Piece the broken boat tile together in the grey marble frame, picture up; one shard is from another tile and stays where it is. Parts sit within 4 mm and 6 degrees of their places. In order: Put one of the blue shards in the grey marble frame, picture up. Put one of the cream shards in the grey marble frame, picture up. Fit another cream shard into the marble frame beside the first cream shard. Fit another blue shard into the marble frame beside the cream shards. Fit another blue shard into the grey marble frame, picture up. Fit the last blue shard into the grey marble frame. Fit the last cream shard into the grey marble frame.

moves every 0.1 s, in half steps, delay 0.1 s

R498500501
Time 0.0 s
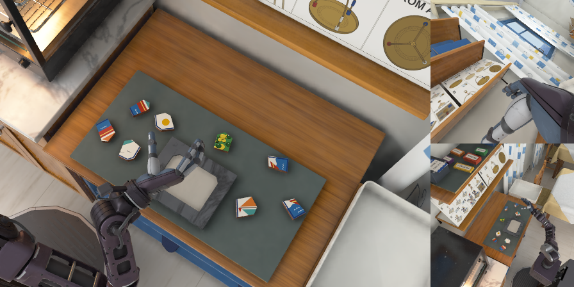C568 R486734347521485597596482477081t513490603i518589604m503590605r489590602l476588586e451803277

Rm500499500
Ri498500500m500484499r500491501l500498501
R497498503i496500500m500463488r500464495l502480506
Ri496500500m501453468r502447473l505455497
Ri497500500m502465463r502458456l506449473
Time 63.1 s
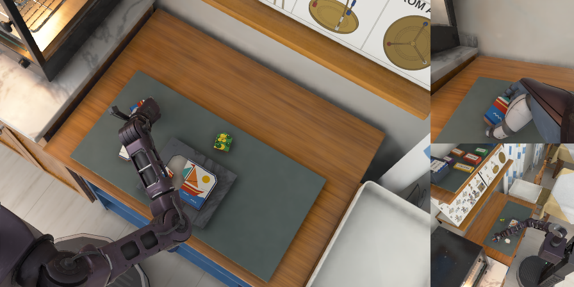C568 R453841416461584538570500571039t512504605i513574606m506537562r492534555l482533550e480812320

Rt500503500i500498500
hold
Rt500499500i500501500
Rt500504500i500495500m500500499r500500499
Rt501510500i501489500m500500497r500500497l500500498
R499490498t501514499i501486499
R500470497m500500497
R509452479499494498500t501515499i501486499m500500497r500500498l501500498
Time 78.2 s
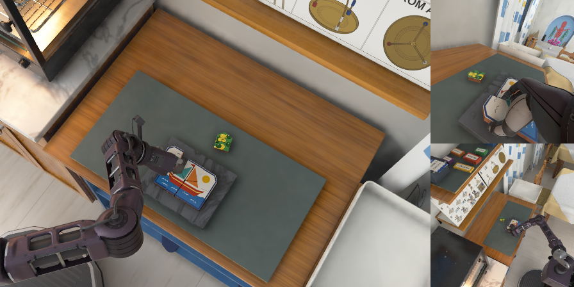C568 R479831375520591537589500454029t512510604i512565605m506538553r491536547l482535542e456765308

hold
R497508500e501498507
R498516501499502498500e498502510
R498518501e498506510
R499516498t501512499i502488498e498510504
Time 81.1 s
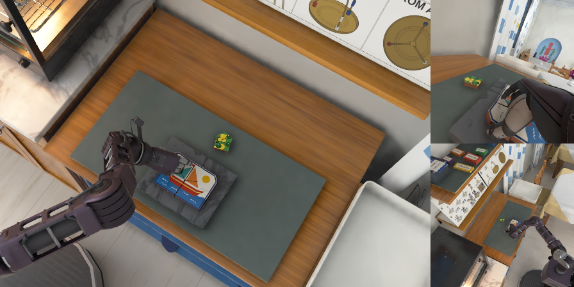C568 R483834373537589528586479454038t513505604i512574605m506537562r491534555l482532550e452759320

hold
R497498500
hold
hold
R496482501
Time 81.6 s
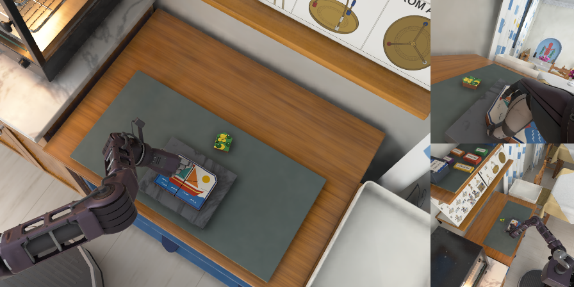C568 R484834373537589528586479454038t512505604i512574605m506537562r491534555l482532550e452759319

R494462502502496499500
R493444498507480499500
R492436491514462501500t500494500i500506500e526476407
R491436484521446503500t500486499i500514499e535504358
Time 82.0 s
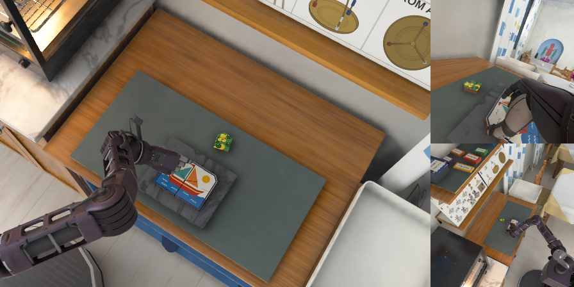C568 R483827373535588534590480461038t512504604i512574605m506537562r491534555l482532550e455754310

R492442481525436505500e529528332
R493448482526432507500e511540333
R493454485528430508500e496546349
R493458485526428512500
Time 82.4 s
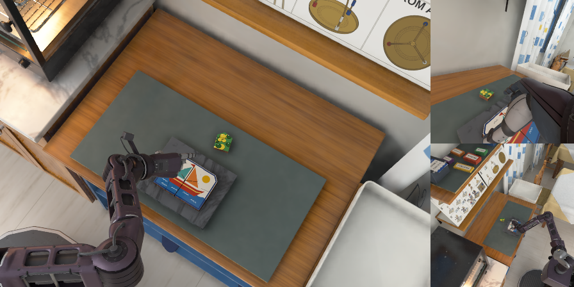C568 R481816371511581557599487499059t512491603i512588604m506537562r491534555l482532550e458761280

R494462484523432515500
R495468488519446513500
R498478494513464510500
R499486498508474506500
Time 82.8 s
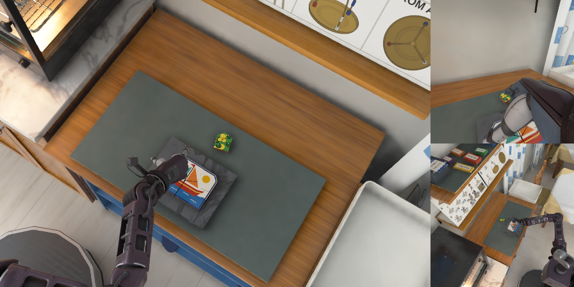C568 R479809368479572566592493538059t512491603i512588604m506537562r491534555l482532550e455763266

R499490498506478508500
R497490497506478508500
R497490497505478506500
R497488497505478506500
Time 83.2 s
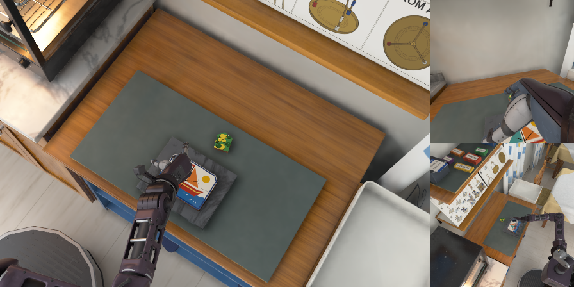C568 R479806368465567565586496551059t512491603i512588604m506537562r491534555l482532550e455761265

R497488500506476508500
R496488498505474509500
R493486498505474509500
R493484498505474509500
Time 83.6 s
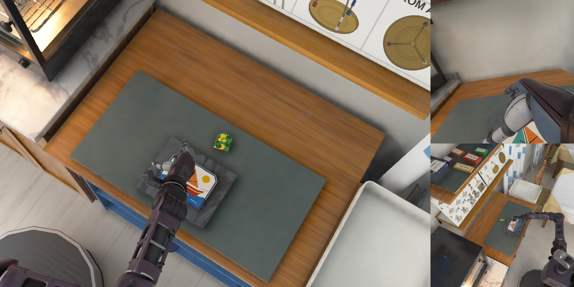C568 R479804367451563560577498564059t512491603i512588604m506537562r491534555l482532550e455764266

R493486498506474510500
R494488500505476509500
hold
R497496500501494502500
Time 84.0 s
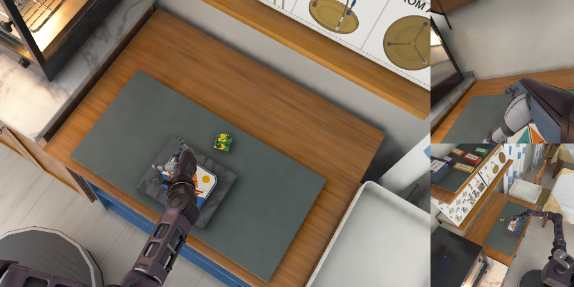C568 R478802366438558553565500576059t512491603i512588604m506537562r491534555l482532550e456765269

R497498500
hold
hold
hold
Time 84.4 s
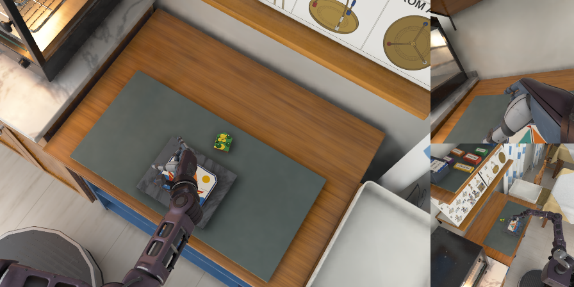C568 R478802366437557553564500577059t512491603i512588604m506537562r491534555l482532550e456765269

hold
hold
hold
hold
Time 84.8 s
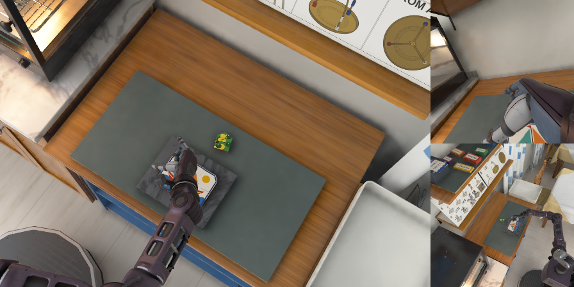C568 R478802366437557553564500577059t512491603i512588604m506537562r491534555l482532550e456765269

hold
hold
hold
hold
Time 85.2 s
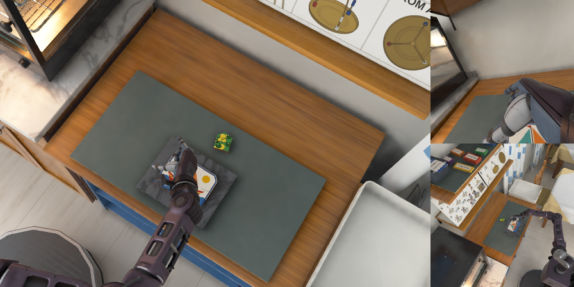C568 R478802366437557553564500577059t512491603i512588604m506537562r491534555l482532550e456765269

done
